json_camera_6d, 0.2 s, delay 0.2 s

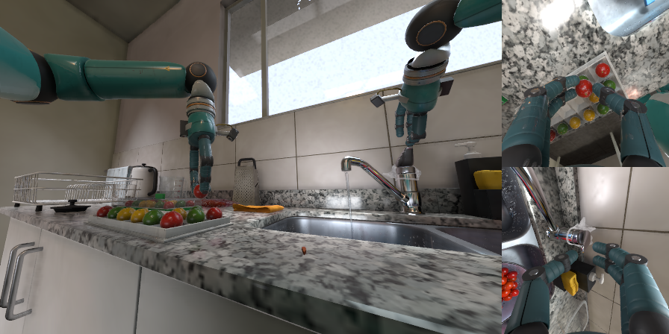R 401 -80 426, 40 67 62, 28 -74 61, 21, tips 0 -20 145, 12 19 147, -12 19 147. L -96 38 333, 7 98 -17, 42 -19 -89, 19, tips 0 18 145, 12 -16 146, -12 -20 147. Base. Head 29 -9. Camera 228, 0 -99 15
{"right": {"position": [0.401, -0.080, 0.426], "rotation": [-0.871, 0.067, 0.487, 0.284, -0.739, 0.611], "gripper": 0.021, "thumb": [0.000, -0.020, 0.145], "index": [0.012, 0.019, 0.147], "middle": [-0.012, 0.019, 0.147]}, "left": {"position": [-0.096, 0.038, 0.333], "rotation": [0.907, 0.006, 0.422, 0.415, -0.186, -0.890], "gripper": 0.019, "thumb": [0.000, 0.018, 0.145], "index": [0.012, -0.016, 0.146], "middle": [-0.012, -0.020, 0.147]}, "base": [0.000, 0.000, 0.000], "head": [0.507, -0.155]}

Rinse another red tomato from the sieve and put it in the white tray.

{"right": {"position": [0.401, -0.080, 0.427], "rotation": [-0.871, 0.068, 0.487, 0.284, -0.739, 0.611], "gripper": 0.022, "thumb": [0.000, -0.020, 0.145], "index": [0.012, 0.018, 0.146], "middle": [-0.012, 0.018, 0.146]}, "left": {"position": [-0.154, 0.049, 0.314], "rotation": [0.928, 0.057, 0.369, 0.373, -0.143, -0.917], "gripper": 0.004, "thumb": [0.000, 0.012, 0.143], "index": [0.012, -0.014, 0.145], "middle": [-0.012, -0.013, 0.145]}, "base": [0.000, 0.000, 0.000], "head": [0.507, -0.155]}
